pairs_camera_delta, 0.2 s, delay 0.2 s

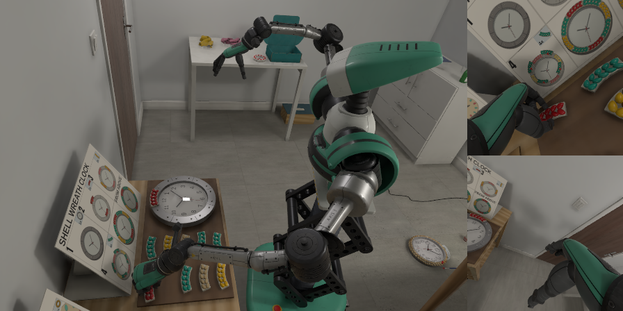R -15 -330 1295, -9 78 62, -99 -13 1, 96, tips 15 -12 123, 21 106 124, 4 106 125, -13 107 122, -28 104 102. L -258 395 966, -9 78 62, 99 2 12, 12, tips 15 -27 124, 15 -65 126, 7 -44 70, -10 -40 61, -21 -40 56. Base. Camera 955, 10 -78 -62

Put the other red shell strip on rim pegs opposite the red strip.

R: position x=+0 y=+0 z=+0 | L: position x=+11 y=-41 z=-11 rotation rx=-0.7 ry=+6.0 rz=+4.7 grip=-12 thumb thumb_x=+0 thumb_y=-7 thumb_z=-2 index index_x=+1 index_y=+7 index_z=-2 middle middle_x=+0 middle_y=+0 middle_z=-3 ring ring_x=+0 ring_y=-1 ring_z=-2 little little_x=+0 little_y=-1 little_z=-2 | base forward=+0 left=+0 turn_left=+0.0
